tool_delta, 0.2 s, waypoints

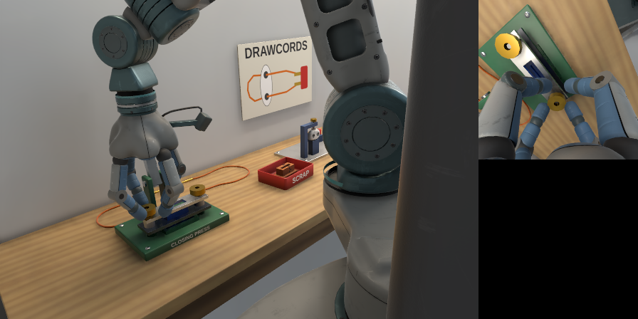R -163 271 536, -1 100 1, -63 0 -78, 34, tips 0 -25 156, 25 0 156, 0 28 157, -33 0 158. Camera 1197, -2 35 94, 100 7 0

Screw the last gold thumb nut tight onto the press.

R473499500500501501501t500500501i500500500m500500500r509500497
